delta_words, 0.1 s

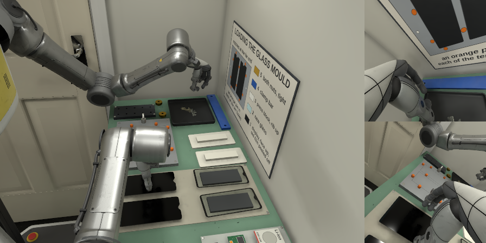R -87 580 540, 0 100 -1, -15 1 99, 64, tips 12 11 134, 26 92 135, 6 91 135, -11 43 72. L 83 524 955, 0 100 -1, -72 0 -69, 5, tips 17 -35 122, 19 -66 124, 7 -46 80, -11 -43 71. Base. Camera 611, 1 58 81, 100 -2 0

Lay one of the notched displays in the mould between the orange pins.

R down 5 open 1t500500500i500500499m500500500r500499500 L right 0 tipaway 0 close 1t500500500i500500500m500500500r500500499
